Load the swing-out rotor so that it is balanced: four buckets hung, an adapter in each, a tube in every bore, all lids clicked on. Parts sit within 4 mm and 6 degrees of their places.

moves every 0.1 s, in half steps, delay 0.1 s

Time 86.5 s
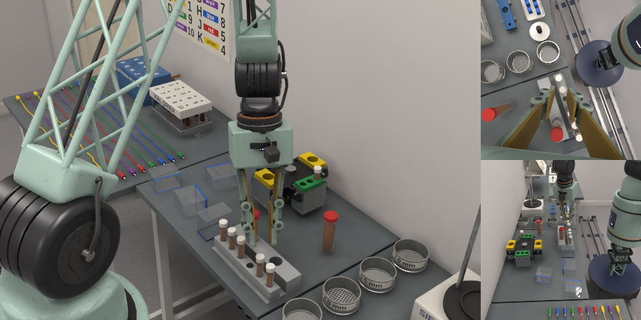C533 R513693476504597478401501485030e497495477

hold
R500500500
hold
R500508500
R502520501
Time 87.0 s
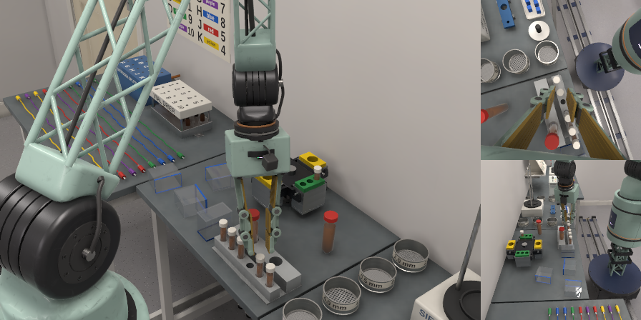C533 R513696475504597476402500483031e498497480

R502532501497502501500
R500534500497502501482
R501526503500500500500
R500512500
hold
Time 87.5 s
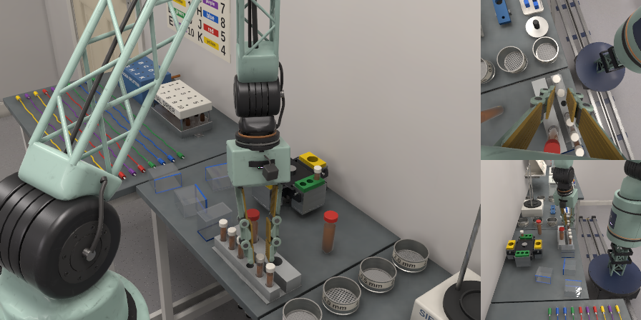C533 R513703475503597475401499484030e502503485

hold
hold
hold
R500478500
R500442500500500500490
